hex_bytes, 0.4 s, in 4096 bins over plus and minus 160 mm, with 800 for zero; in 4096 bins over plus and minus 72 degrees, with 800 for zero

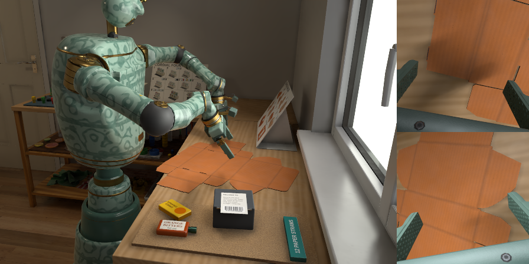R 121 458 1186, 52 83 20, -4 26 -97, 110. L 114 519 1599, 12 99 -7, -47 -1 -88, 110. Base. Camera 610, 0 32 95, 100 -1 0

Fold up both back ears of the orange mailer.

504A2C84E6796A5972000800800800800800800000800800800
